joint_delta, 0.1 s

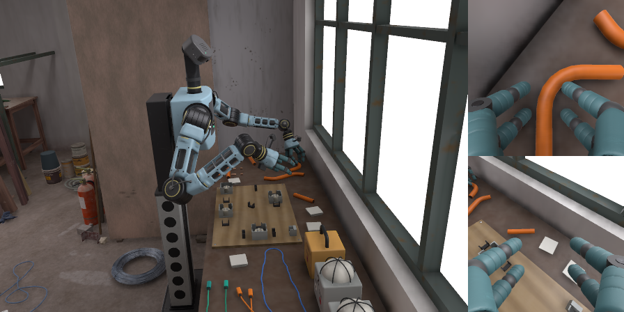R joints -25 30 33 144 -112 75 -118, 406 -270 251, 67 44 -60, 61 -78 11, 54, tips 19 -35 131, 19 35 131, -19 35 131, -19 -35 131. L joints 31 46 -34 66 -100 63 -150, 558 333 26, 28 -41 -87, -82 -57 0, 35, tips 19 25 131, 19 -25 131, -19 -26 131, -19 26 131. Torso joints 775. Base. Camera 233 -1665 832, -1 94 -35, 100 -1 -6

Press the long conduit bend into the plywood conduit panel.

Rt500500500i500500500m500500500r500500500 L499504501507501502504501t500500499i500500500m500500499r500500499 B500500500
